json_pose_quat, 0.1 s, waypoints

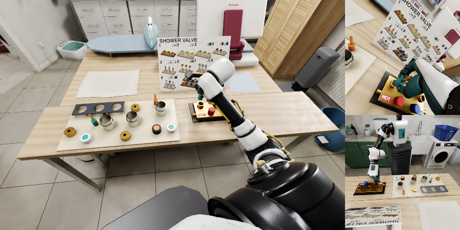R 471 -426 143, 0 0 -100, 90 -44 0, 16, tips 15 32 124, 23 62 125, 6 64 125, -10 42 56, -22 42 51. Base. Camera 80 -43 630, 54 -32 -78, -48 -88 2
{"arm": {"position": [0.471, -0.426, 0.143], "rotation": [0.002, -0.848, -0.530, 0.000], "gripper": 0.016, "thumb": [0.015, 0.032, 0.124], "index": [0.023, 0.062, 0.125], "middle": [0.006, 0.064, 0.125], "ring": [-0.010, 0.042, 0.056], "little": [-0.022, 0.042, 0.051]}, "base": [0.000, 0.000, 0.000]}

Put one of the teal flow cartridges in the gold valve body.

{"arm": {"position": [0.472, -0.426, 0.143], "rotation": [0.002, -0.848, -0.530, 0.002], "gripper": 0.002, "thumb": [0.016, 0.046, 0.120], "index": [0.023, 0.056, 0.123], "middle": [0.006, 0.056, 0.122], "ring": [-0.011, 0.043, 0.056]}, "base": [0.000, 0.000, -0.116]}
